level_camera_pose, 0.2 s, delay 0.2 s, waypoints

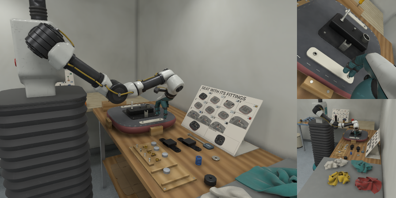R 82 368 1038, 0 100 0, -45 0 89, 62, tips 15 8 124, 24 85 125, 6 86 125, -10 40 66, -21 39 60. Base. Camera 473, 0 26 97, 100 -2 0
R521592510500600500455500589062t500500500i500500500m500500500r500500500l500500500 B500500500

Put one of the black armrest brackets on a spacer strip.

R527595497500600500457499590062 B500500499
